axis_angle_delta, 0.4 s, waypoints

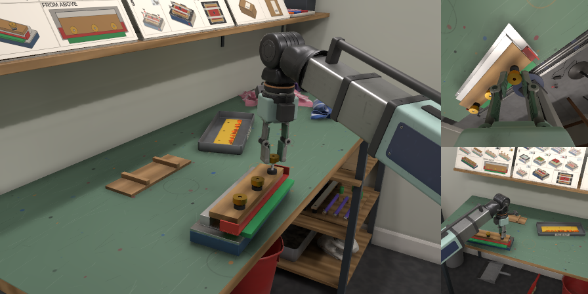R 582 -264 110, 0 0 -100, -64 -77 0, 27. Base. Camera 235 565 469, 47 -81 -36, -86 -51 3

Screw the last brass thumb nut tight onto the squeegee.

position: 0.0 0.0 -0.2; rotation: 0.52 0.80 -0.30 0.2; gripper: 2.1
base: 0.0 0.0 0.0
